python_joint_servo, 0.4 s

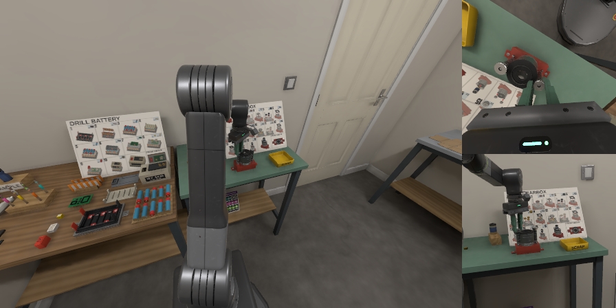R joints 18 32 74 0 73 125, 532 -226 967, 0 0 -100, -60 80 0, 22. Torso joints 370. Base. Camera -84 -23 1427, 78 -21 -59, -26 -97 0
arm.servo_j([0.322, 0.561, 1.298, 0.000, 1.278, 2.182])
arm.gripper.move(0.022)
torso.move(0.370)
base.move(0.000, 0.000, 0.000)

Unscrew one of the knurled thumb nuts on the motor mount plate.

arm.servo_j([0.323, 0.563, 1.294, 0.003, 1.283, 1.255])
arm.gripper.move(0.000)
